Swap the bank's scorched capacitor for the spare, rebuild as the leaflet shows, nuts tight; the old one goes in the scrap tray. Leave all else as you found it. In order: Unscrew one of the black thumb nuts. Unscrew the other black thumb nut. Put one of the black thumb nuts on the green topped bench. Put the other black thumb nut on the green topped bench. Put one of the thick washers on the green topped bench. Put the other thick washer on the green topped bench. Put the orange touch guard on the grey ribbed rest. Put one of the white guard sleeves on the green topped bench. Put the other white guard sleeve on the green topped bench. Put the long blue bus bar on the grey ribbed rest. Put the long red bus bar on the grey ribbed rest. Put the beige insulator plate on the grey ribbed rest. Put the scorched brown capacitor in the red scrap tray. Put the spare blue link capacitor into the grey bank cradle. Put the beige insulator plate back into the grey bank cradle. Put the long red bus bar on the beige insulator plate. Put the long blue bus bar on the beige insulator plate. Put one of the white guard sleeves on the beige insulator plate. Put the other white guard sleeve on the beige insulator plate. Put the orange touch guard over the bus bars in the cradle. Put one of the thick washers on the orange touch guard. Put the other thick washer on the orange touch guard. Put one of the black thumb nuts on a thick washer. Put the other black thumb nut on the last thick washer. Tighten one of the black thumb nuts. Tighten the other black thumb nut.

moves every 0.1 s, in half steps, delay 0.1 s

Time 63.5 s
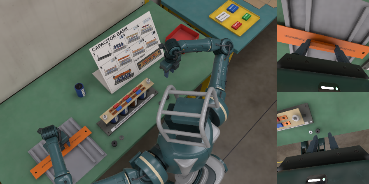C558 R531807465500600500571500570034e598779484 L393842373500600500571500570079e425795306

hold
L500500500500500500500
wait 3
L500500500500500500513
hold
hold
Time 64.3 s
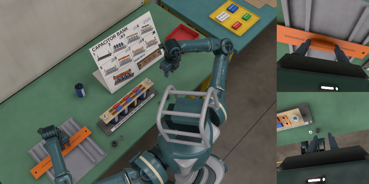C558 R531807465500600500571500570034e598779484 L393842373500600500571500570088e425795306

hold
hold
R496500501 L500486500
R490500500 L500466500500502498489
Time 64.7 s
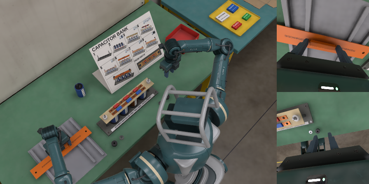C558 R530807465500600500571500570034e598779484 L393841373500600500571500570092e425795306

R482500499 L505438505
R473500498 L514416510500500500473
R463502497 L540404526
R453500497 L569404544498500500473
